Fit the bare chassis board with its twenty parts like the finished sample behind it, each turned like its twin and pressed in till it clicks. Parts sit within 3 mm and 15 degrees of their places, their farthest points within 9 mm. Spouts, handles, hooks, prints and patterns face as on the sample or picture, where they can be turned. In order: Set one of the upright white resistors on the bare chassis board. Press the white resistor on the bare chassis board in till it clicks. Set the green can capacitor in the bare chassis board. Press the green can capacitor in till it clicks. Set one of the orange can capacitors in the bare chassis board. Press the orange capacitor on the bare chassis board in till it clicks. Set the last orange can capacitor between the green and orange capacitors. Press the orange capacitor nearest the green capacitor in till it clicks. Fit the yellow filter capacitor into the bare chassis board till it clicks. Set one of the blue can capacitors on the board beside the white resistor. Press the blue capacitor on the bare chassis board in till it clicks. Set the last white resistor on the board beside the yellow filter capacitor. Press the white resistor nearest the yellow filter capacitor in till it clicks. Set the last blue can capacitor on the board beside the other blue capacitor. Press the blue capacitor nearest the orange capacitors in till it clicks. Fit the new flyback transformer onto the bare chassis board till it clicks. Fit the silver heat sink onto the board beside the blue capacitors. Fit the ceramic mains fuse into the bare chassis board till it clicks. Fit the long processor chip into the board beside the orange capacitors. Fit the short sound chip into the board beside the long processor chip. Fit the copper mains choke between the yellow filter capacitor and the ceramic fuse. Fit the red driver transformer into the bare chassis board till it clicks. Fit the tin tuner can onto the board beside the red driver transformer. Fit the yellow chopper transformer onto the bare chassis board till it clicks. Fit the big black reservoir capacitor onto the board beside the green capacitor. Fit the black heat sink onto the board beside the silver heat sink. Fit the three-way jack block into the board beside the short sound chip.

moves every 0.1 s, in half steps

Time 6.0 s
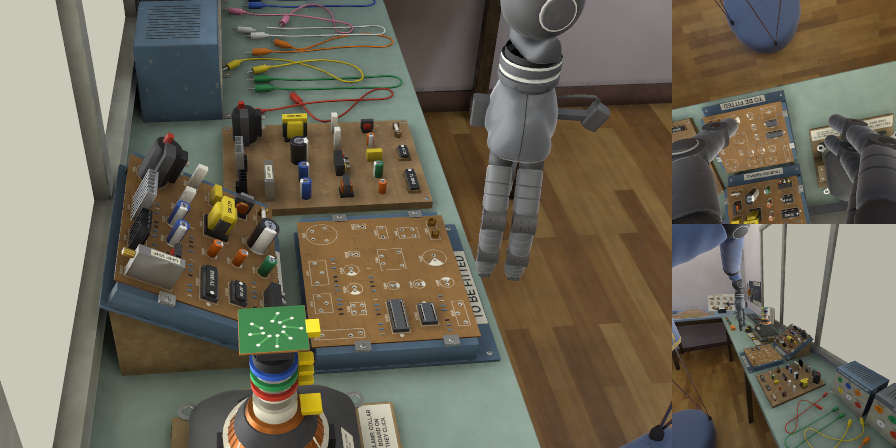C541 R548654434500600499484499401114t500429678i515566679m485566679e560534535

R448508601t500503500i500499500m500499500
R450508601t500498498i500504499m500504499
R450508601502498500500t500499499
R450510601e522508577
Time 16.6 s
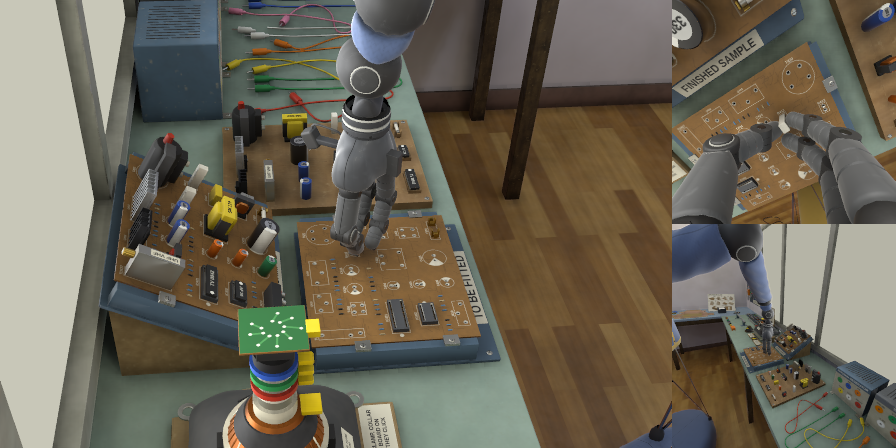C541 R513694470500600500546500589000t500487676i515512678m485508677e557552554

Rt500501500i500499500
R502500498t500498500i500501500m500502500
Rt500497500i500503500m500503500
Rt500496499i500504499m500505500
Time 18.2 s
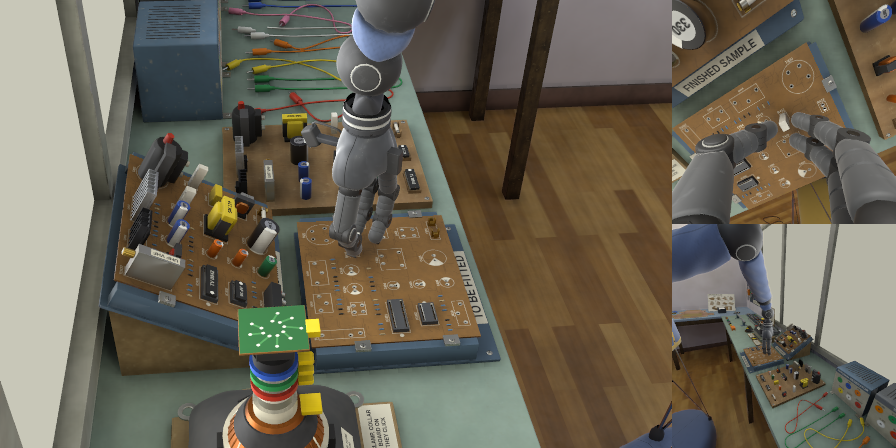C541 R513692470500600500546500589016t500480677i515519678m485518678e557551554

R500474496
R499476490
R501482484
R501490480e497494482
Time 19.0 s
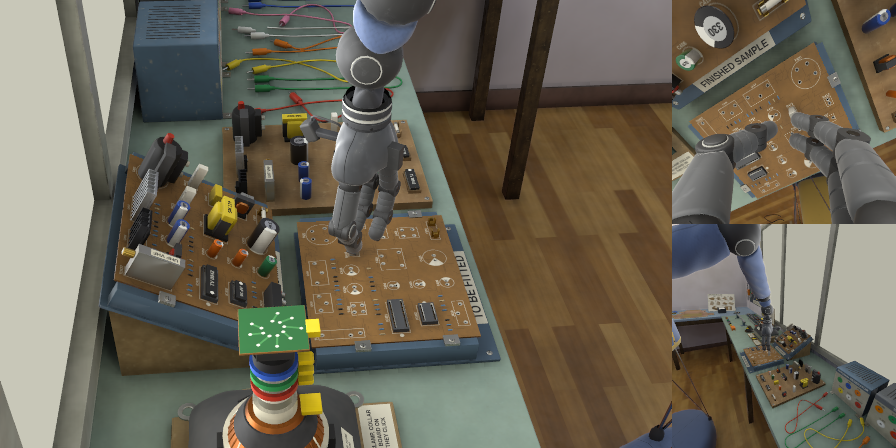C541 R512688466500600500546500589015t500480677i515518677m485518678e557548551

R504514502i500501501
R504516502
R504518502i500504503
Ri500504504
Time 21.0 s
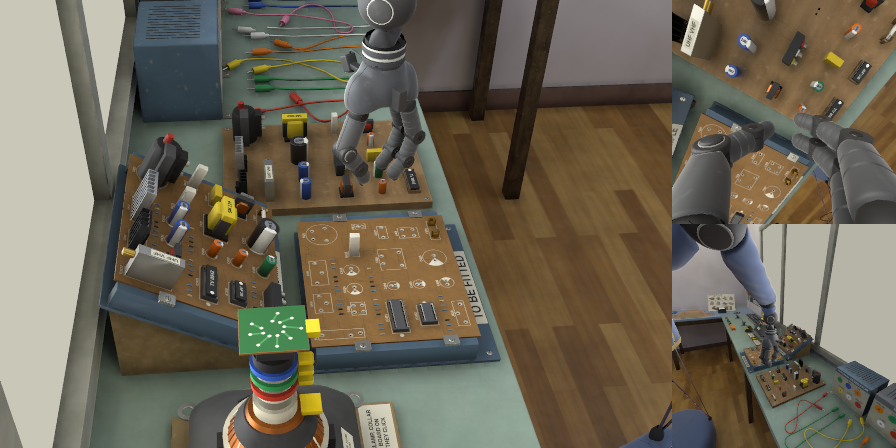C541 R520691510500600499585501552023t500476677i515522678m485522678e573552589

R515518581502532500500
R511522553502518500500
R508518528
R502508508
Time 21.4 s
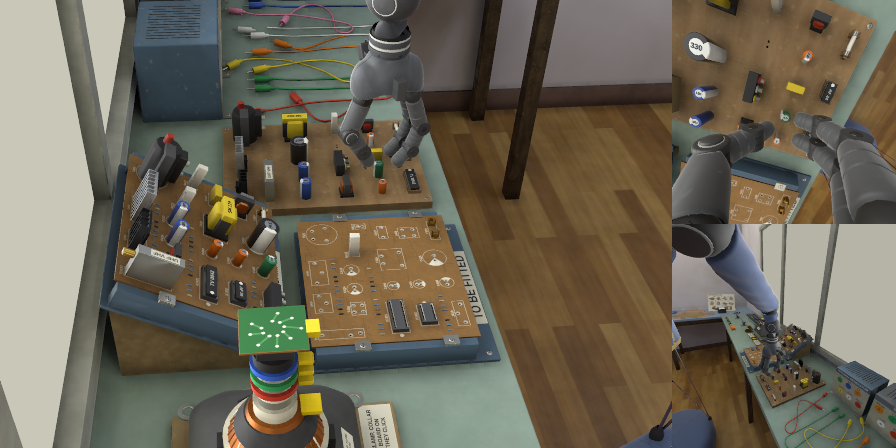C541 R522695523500600500593500537023t500476677i515522678m485522678e579556600

R500500500500500500500
R502496498
hold
hold
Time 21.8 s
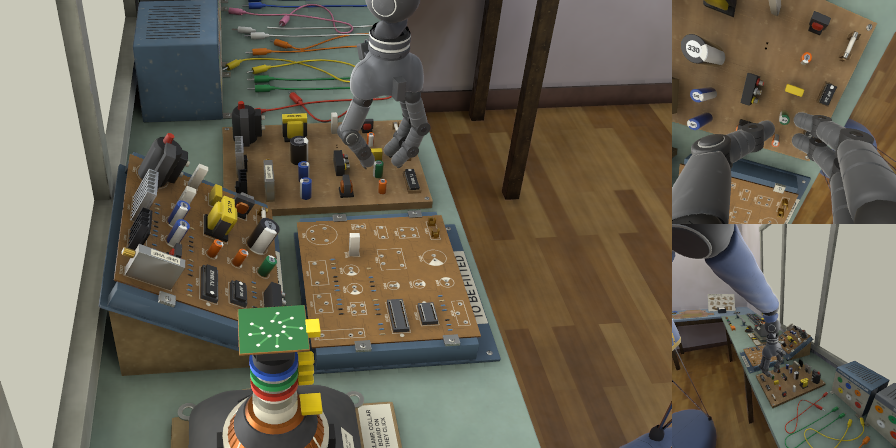C541 R522695523500600499593500537023t500476677i515522678m485522678e579557600

R500506498
R500514496
R502518496e489510491
R502518498e492510494
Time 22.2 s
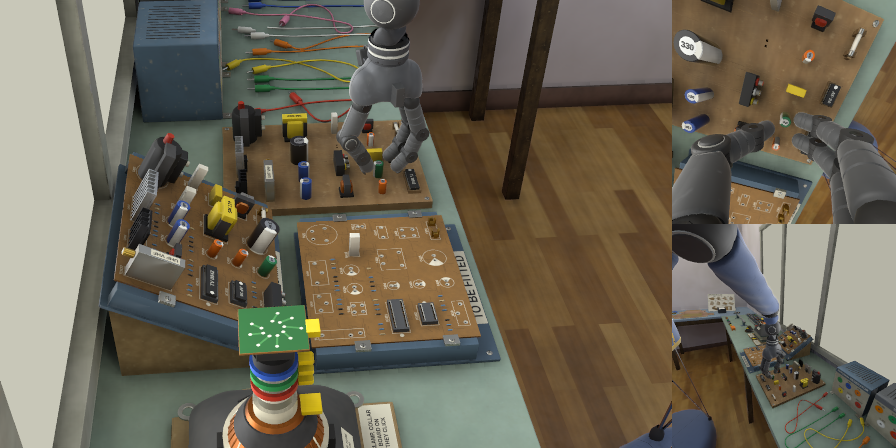C541 R522699523500600500593500537023t500476677i515522678m485522678e578558599

R502514498
R502510498
hold
hold
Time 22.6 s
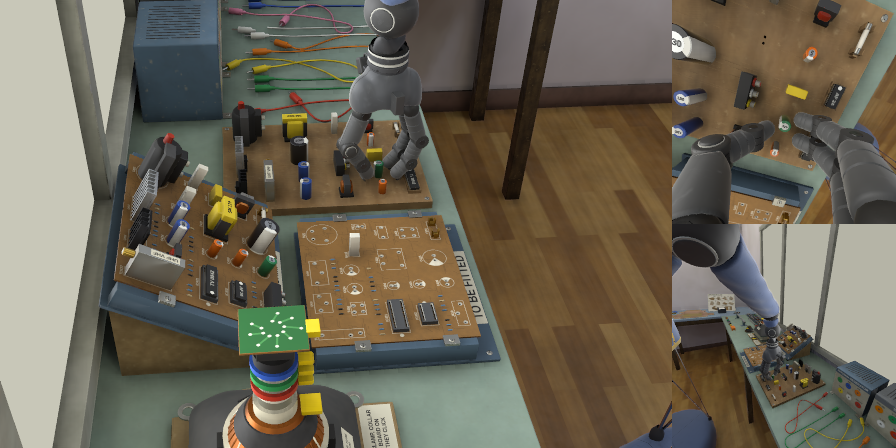C541 R522701523500600500593500537023t500476677i515522678m485522678e577559599

hold
Rt500505500i500495500m500496500
hold
R502498498t500505500i500495500m500496500
Rt500505500i500495500m500496500
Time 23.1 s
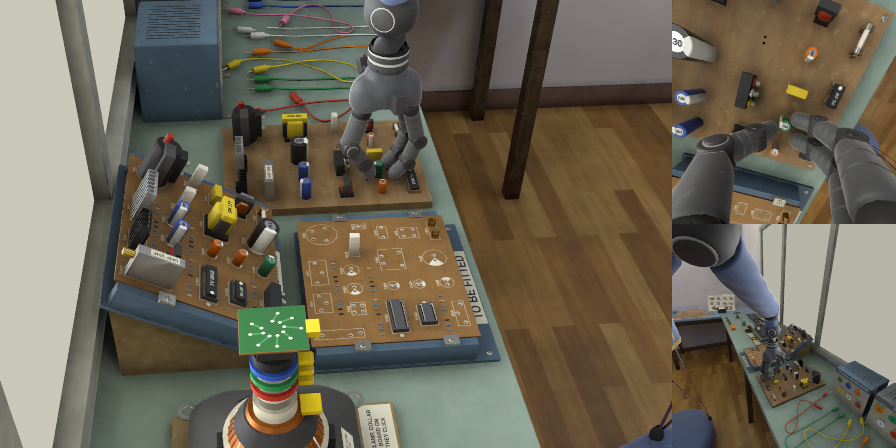C541 R522701523500600500593500537014t500481677i515518678m485519678e577559599

Rt500505500i500495500m500496500
Rt500505500i500495500m500496500
Rt500500499i500500499m500496500
Rt500499499i500500499m500496500
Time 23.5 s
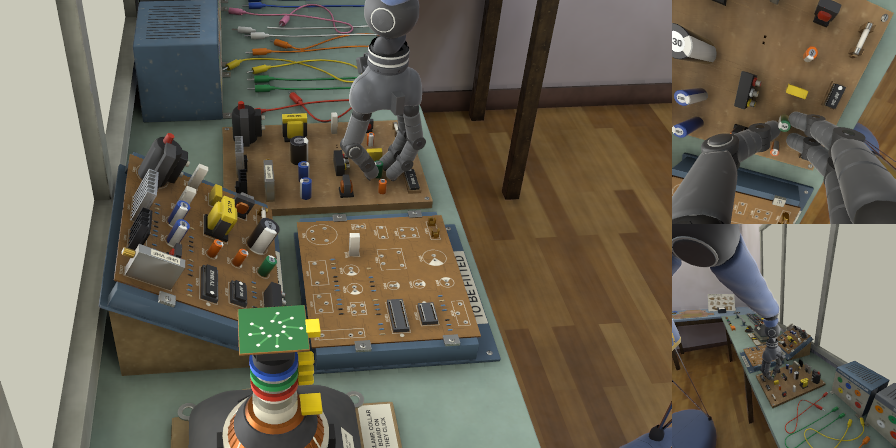C541 R522701523500600500593500537008t500484677i515516679m485514678e577559599

Rm500496500
Rm500496500
Rm500496500
Rt500501500m500500499
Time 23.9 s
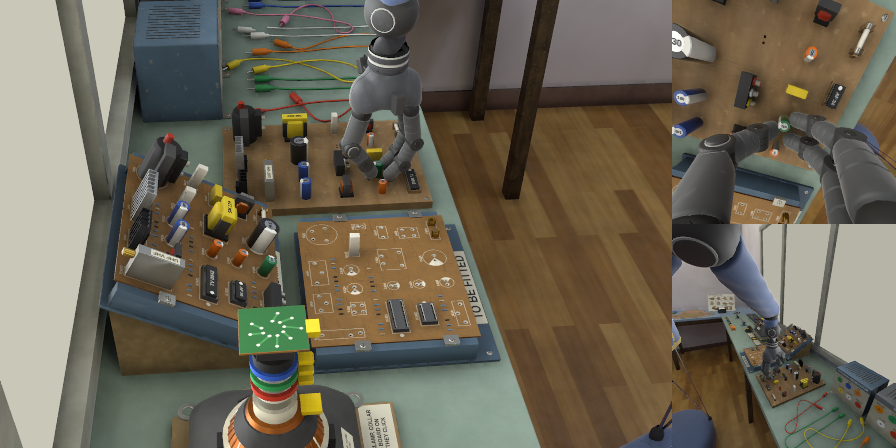C541 R522701523500600500593500537007t500483676i515516678m485509678e577559599

Rt500503499i500498499m500500499
Ri500497499
hold
hold
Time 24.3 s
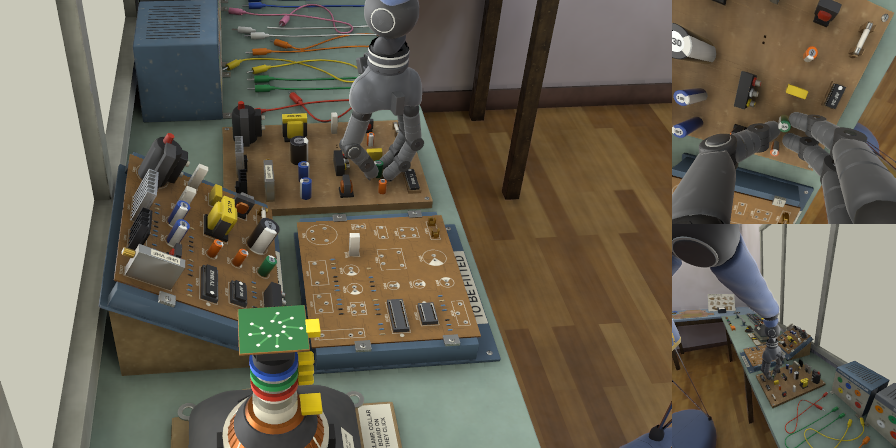C541 R522701523500600500593500537006t500484676i515516678m485509677e577559599

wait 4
Rt500503499i500497499m500499500
hold
Ri500496499
Rm500499500
hold
hold
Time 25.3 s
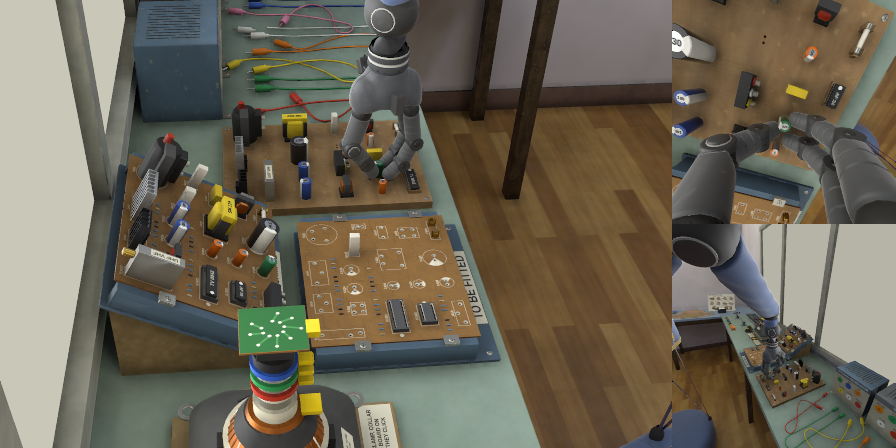C541 R522701523500600500593500537005t500484676i515515678m485508677e577559599

R502478496
R504460492500504500500
R508450469502522500500
R517450445502542500500
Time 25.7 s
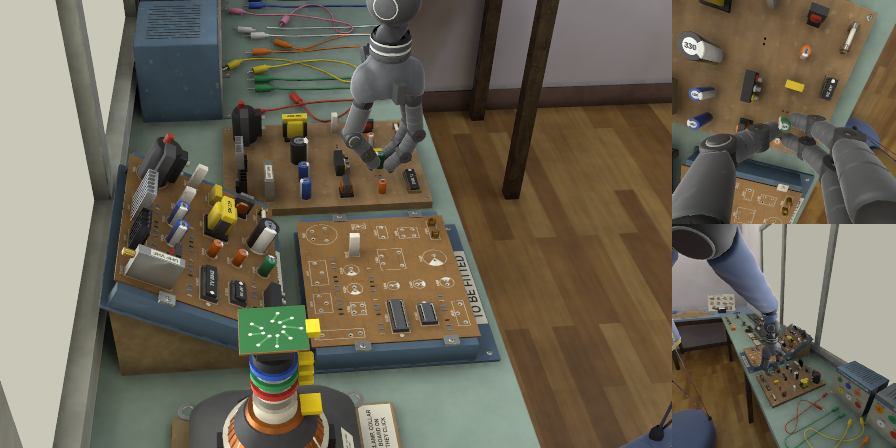C541 R523695520500600500595500530004t500484676i515515678m485508677e578556598

R522466423500558500500e477514475
R525486412500568498500
R527496408500572498500
R527496406500572500500
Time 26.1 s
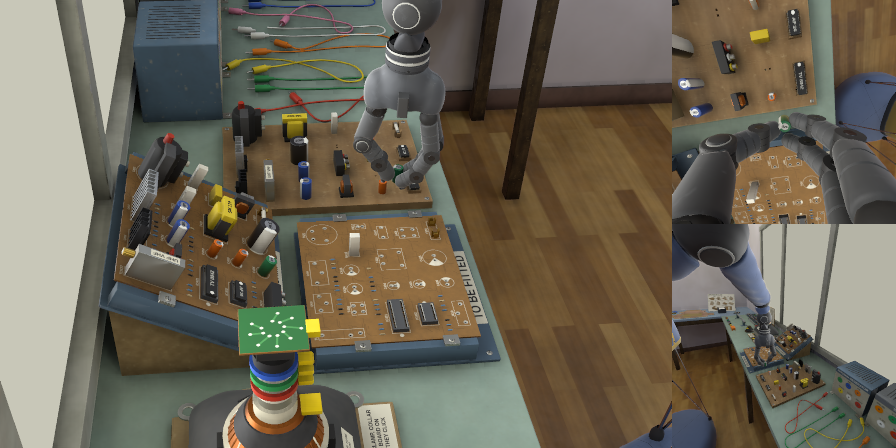C541 R528690502500600500598500482004t500484676i515515678m485508677e571559591

R526496404500572500500e459518444
R528496402500574500500e458516438
R528496402500574500500e460520438
R528496402500576500500e460526436
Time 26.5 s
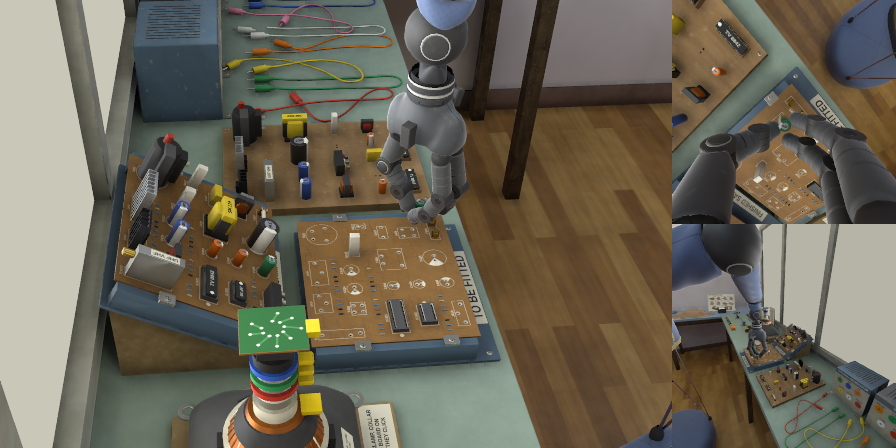C541 R533690484500600500578500437004t500484676i515515678m485508677e562562576

R528496404500576500500e462524434
R527498408500568500500e466518432
R523504417498558500500e474502433
R517512441498538500500
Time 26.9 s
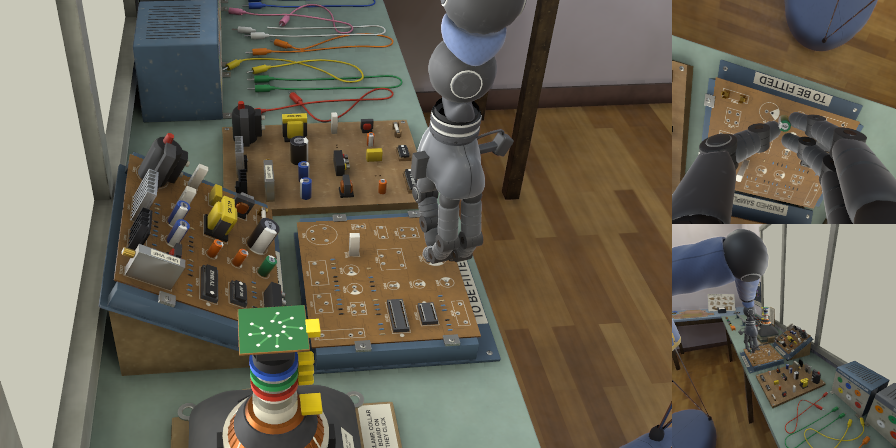C541 R539690461500600500530500405004t500484676i515515678m485508677e555565560

R512516465500516500500
R507512486
hold
R500498500498500500500
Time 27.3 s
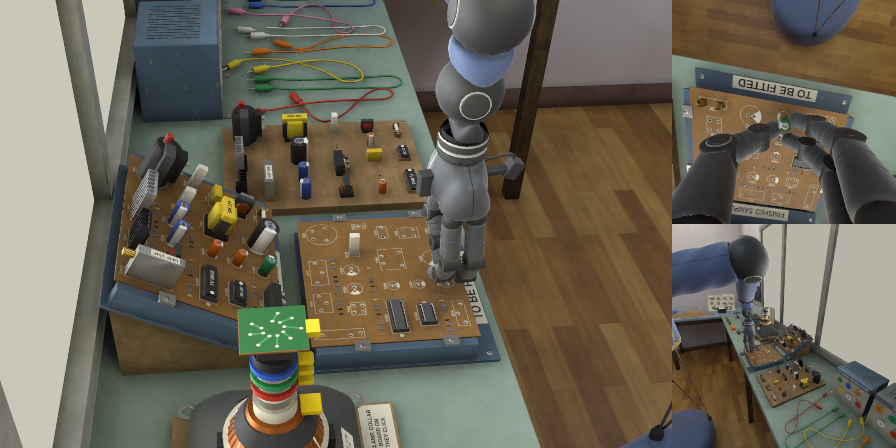C541 R540693457500600500523500403004t500484676i515515678m485508677e553566556

hold
R502500498
R502502496
R500504496
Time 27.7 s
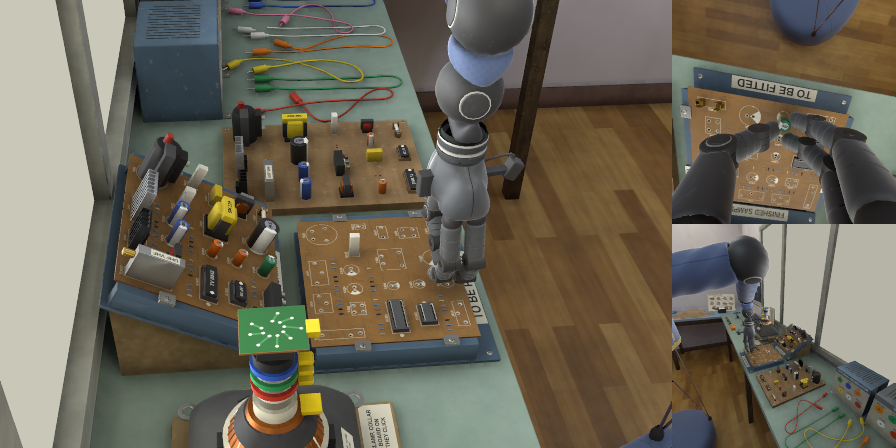C541 R540693457500600500523500403004t500484676i515515678m485508677e553567556

R500506498
R502508498
R502506498
R500504498
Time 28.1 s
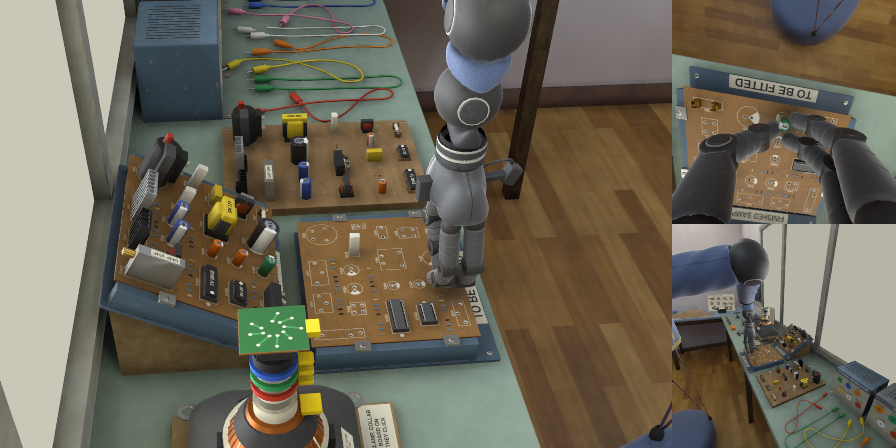C541 R540695457500600500523500403004t500484676i515515678m485508677e552568556

hold
R502500498
hold
hold
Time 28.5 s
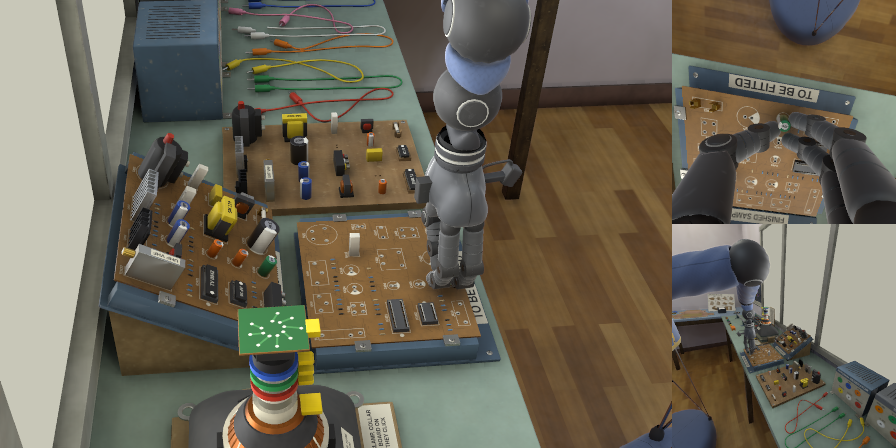C541 R540696457500600500523500403004t500484676i515515678m485508677e552569556

Ri500497499
Rt500501500i500499500
R502500498t500499500i500501500m500501500
Rt500498500i500502500m500503500
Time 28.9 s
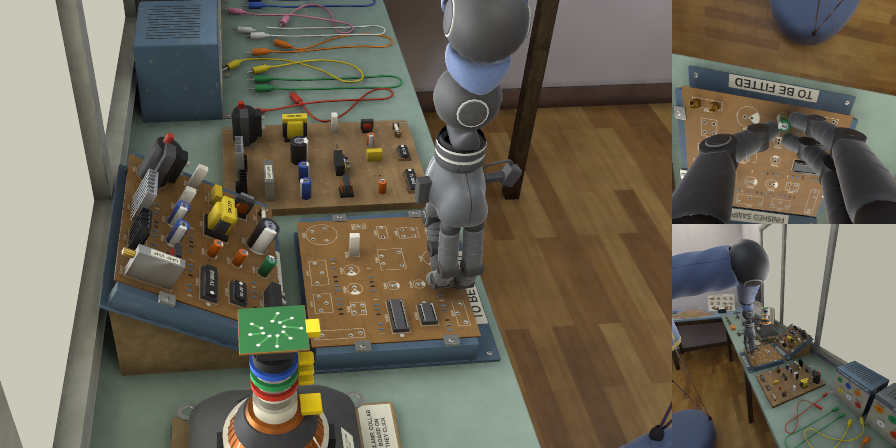C541 R540696457500600500523500403006t500483676i515516678m485508677e552569556

Rt500497500i500504500m500504500
Rt500496500i500505500m500505500
Rt500495500m500510501
Rt500497500
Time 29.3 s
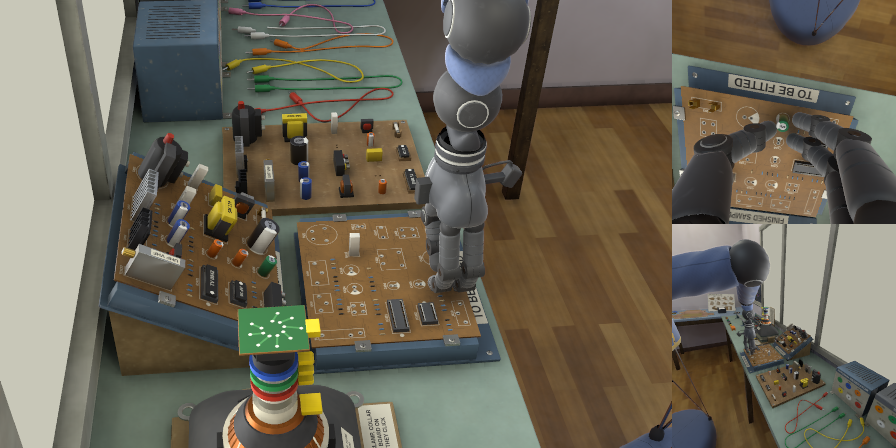C541 R540696457500600500523500403017t500478676i515520678m485516677e552569556

hold
Rm500503500
hold
Rm500501500
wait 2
R502494498
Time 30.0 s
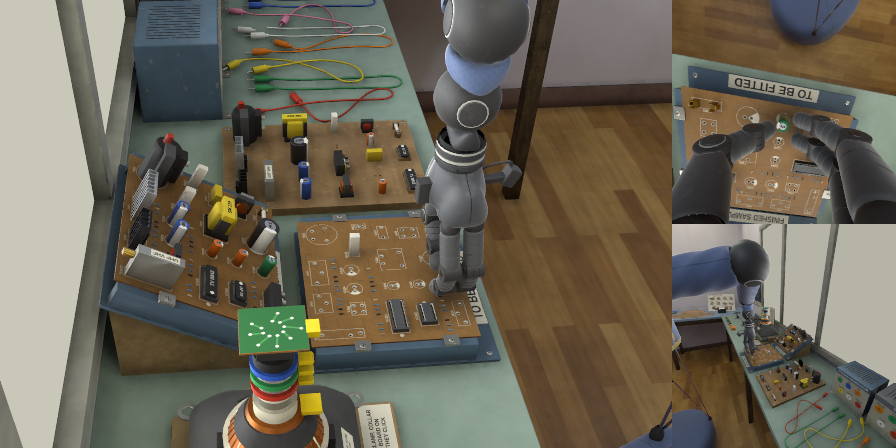C541 R540696457500600500523500403020t500478676i515521678m485520678e552569556

R502488498
R502482498
R500480500
R498478504
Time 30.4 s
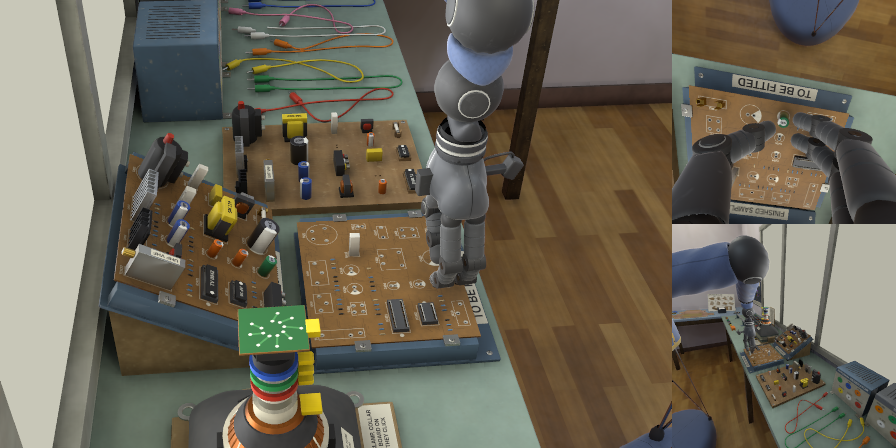C541 R540692457500600500523500403020t500478676i515521678m485520678e553567557

R495482510
R491486515
R491494515
R493500510
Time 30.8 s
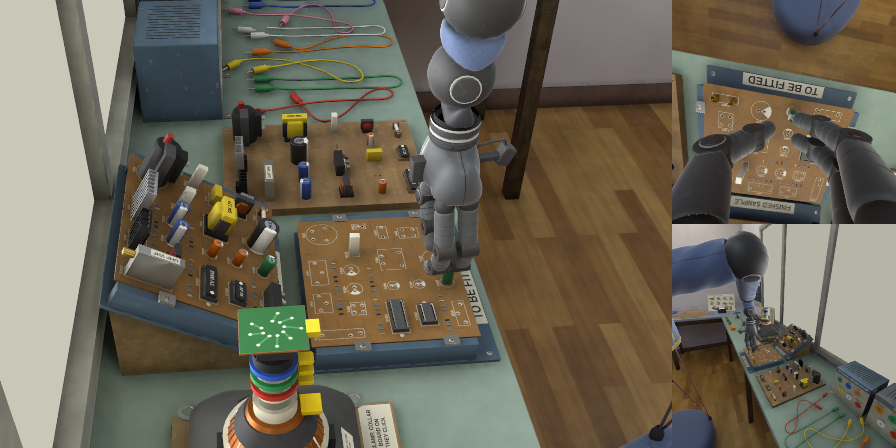C541 R538690460500600500523500403020t500478676i515521678m485520678e554566560

R496504504
R500508498
R502512496
R502516496e495508490
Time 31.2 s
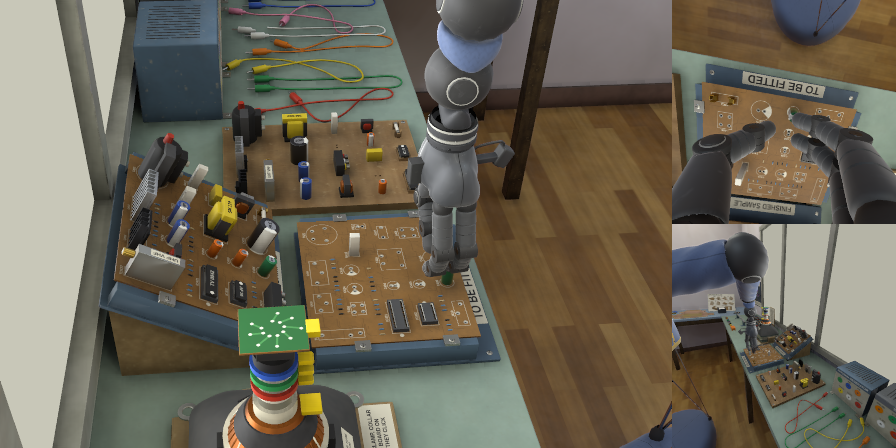C541 R538691460500600499523499403019t500478676i515519676m485520678e554566560

R502518496i500502502
R502520498
Ri500505504
Ri500507505
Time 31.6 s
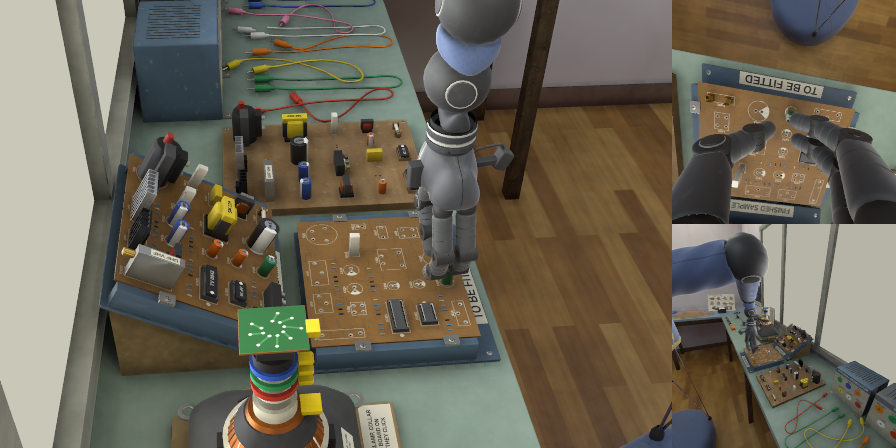C541 R538692460501600499523498403018t500478676i515516674m485520678e554567560

Ri500508506
Ri500509507
R502518500i500510507
R502520500i500511507
R500524502i500512507
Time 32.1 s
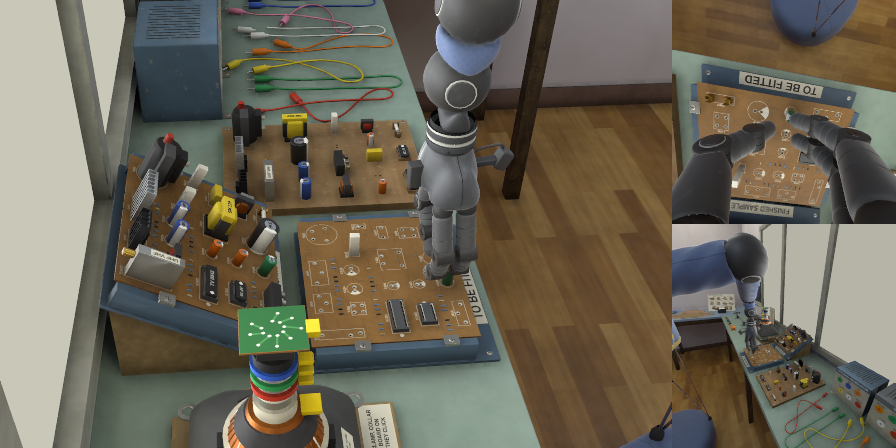C541 R538692459501600498523498403018t500478676i515516675m485520678e554567560

R500526502i500513508
Ri500514508
R500528502i500516509
Ri500517509
Ri500518509
Ri500520509
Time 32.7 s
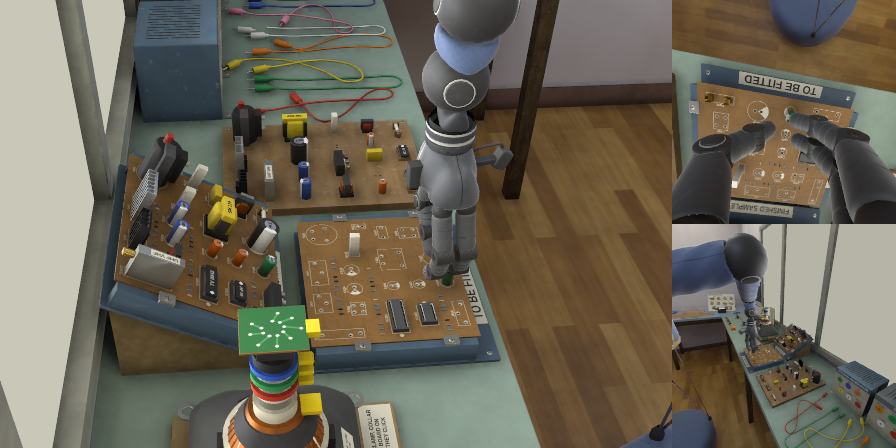C541 R538692459502600498523498403018t500478676i515516676m485520678e554567560

R500524502i500521509
R500508502
R500490502i500521508
R498482508i500520507
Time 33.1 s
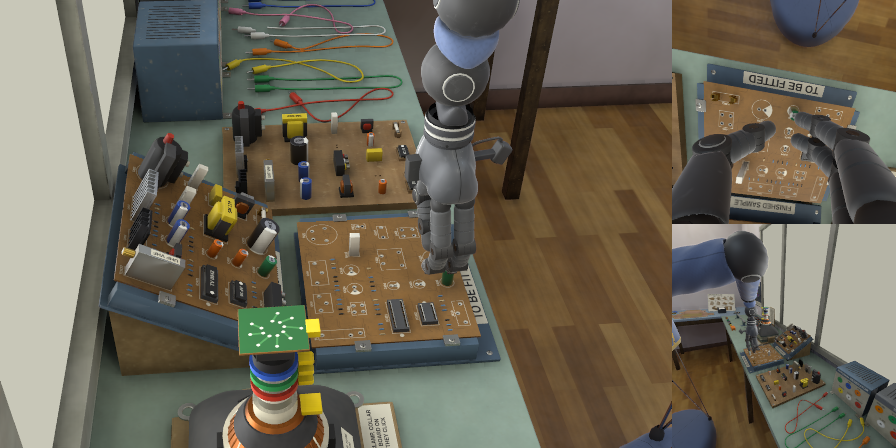C541 R537690461501600499523498403022t500478676i515523681m485520678e555566561

R495478522502498504500i500513503
R487482553502490502500i500491496e521482543
R479496581502482502500i500486494e530486566
R470510602500476500500i500488495e535500578
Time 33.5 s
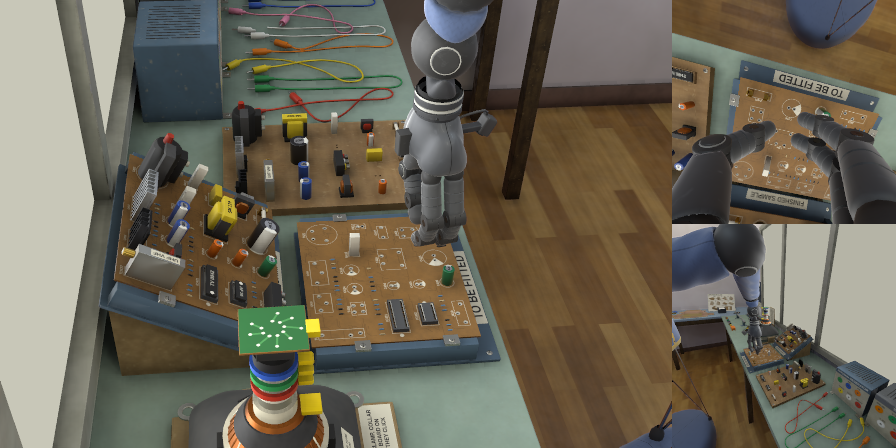C541 R534688472500600500530500405023t500478676i515527681m485521678e559562569

R464514612500472500500e539506582
R463514614500472500500e543506584
R466516610502472500500e540508574
R470516602502474502500e538506564
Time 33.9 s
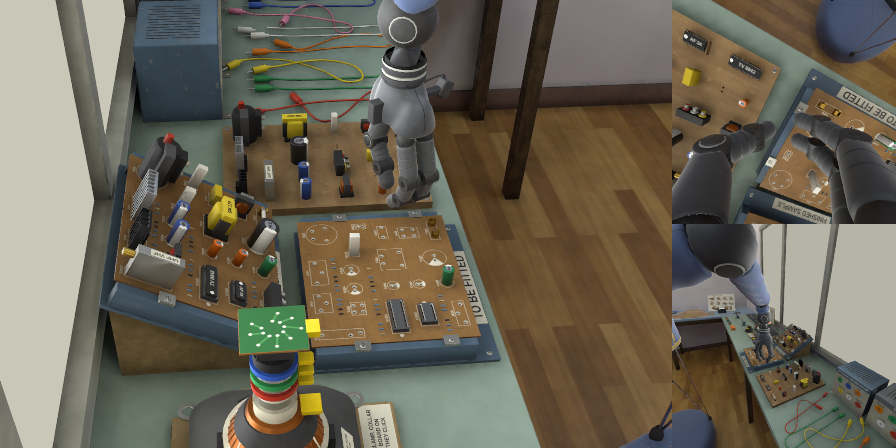C541 R525692500500600500552499415021t500478676i515522678m485521678e568563587

R473516588502478502500
R482518563502486500500
R490522539500494500500
R495514516
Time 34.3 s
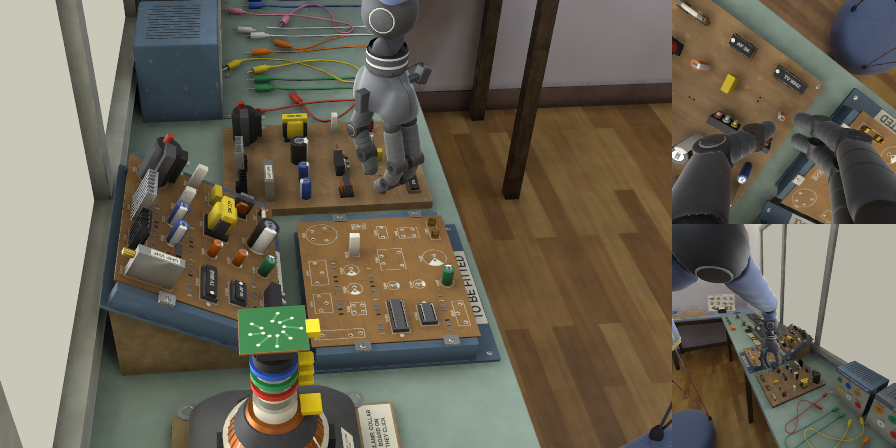C541 R521696512501600499560499420021t500478676i515522678m485521678e573565596

R500502504502500502500
hold
hold
R500506498i500499499
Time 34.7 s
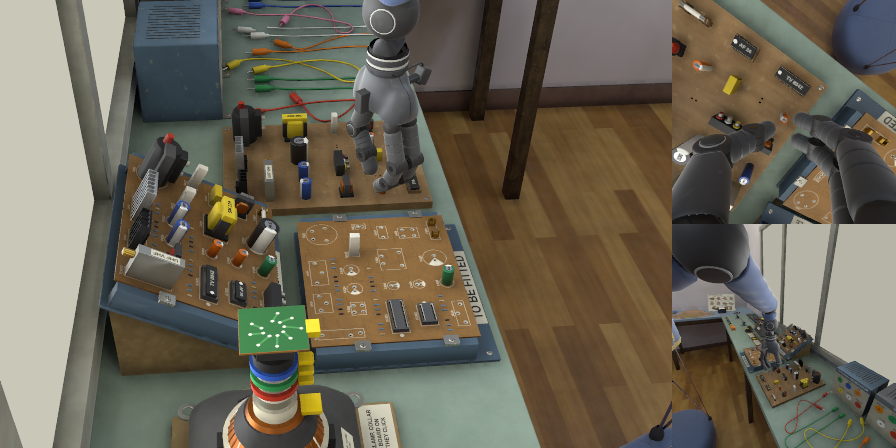C541 R521697513500600500560500420021t500478676i515522678m485521678e573565596

R500514498
R502516498i500499500
R502516498
R502512498
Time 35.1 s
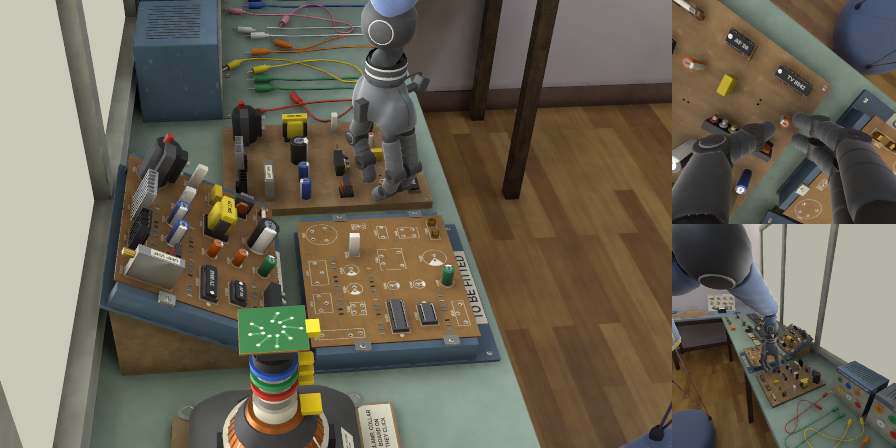C541 R521701513500600500560500420020t500478676i515521678m485521678e572568596

R502508498
hold
R502500498
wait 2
Rt500503500i500496500m500497500
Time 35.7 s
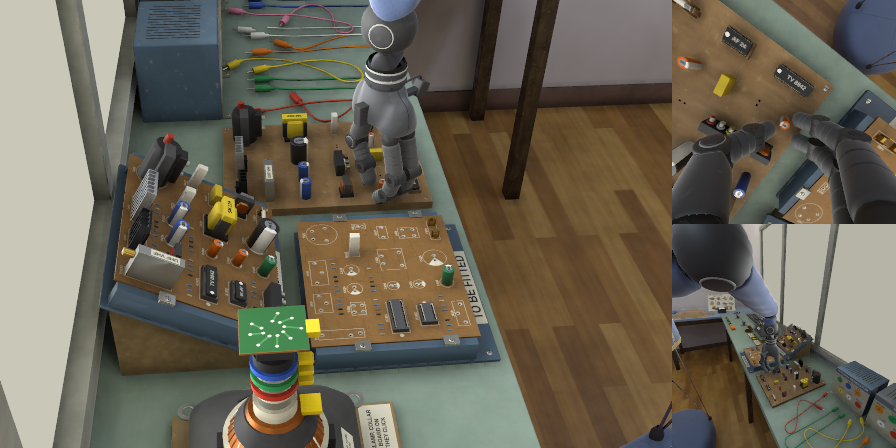C541 R521702513500600500560500420020t500478676i515521678m485521678e572569596

Rt500504500i500495500m500496500
Rt500504500i500495500m500496500
Rt500504500i500495500m500496500
Rt500504500i500495500m500496500
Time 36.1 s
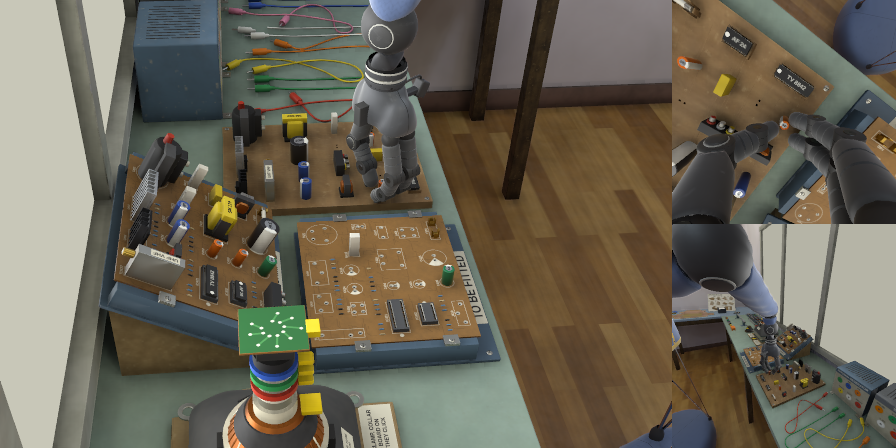C541 R521702513500600500560500420011t500482676i515515678m485516678e572569596

Rt500504500i500495500m500496500
Rt500504500i500499499m500496500
Rt500499500i500500499m500496500
Rm500496500
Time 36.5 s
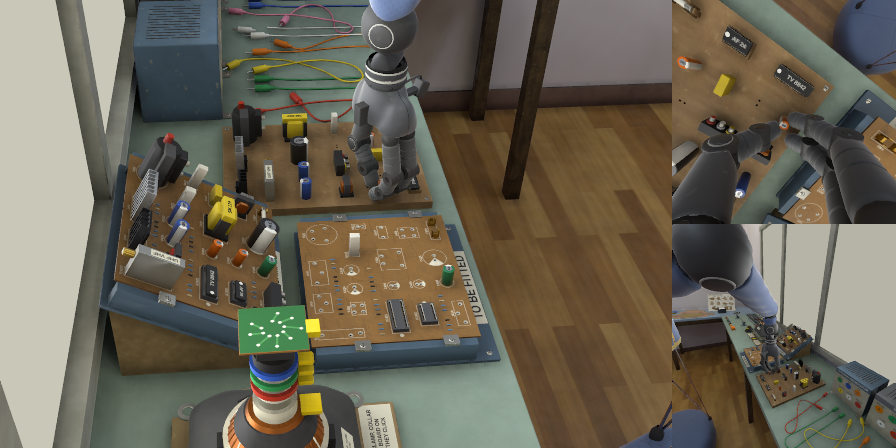C541 R521702513500600500560500420005t500485677i515514678m485511678e572569596

Rm500495500
Rt500503499i500499499m500500499
Ri500498499
Rm500502500
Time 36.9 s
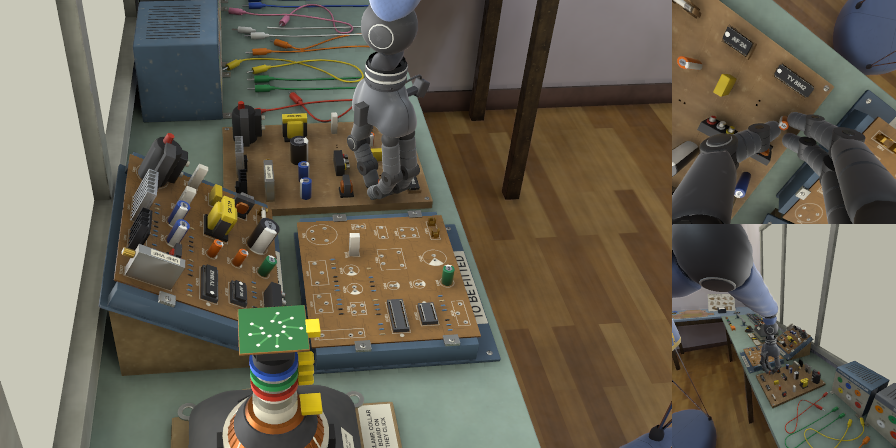C541 R521702513500600500560500420004t500485676i515514678m485509677e572569596

hold
hold
Rt500501500
hold
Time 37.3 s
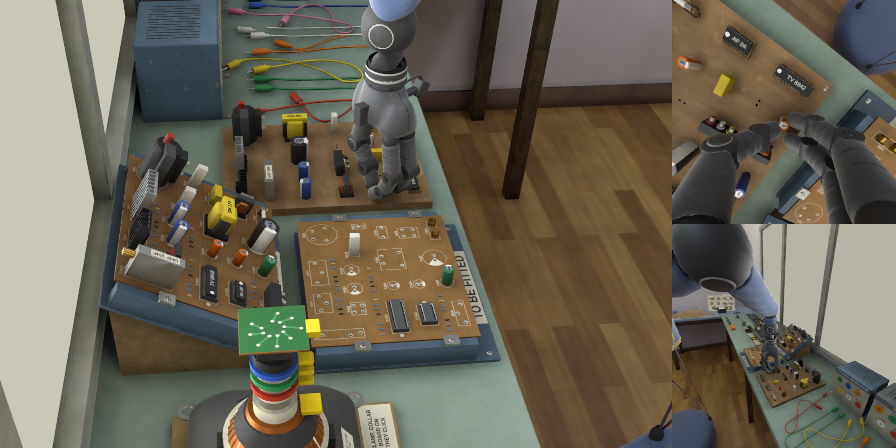C541 R521702513500600500560500420004t500485676i515514678m485510678e572569596

hold
R502480498e504490502
R502460494500504500500e506478500
R502450474500522500500e497478486
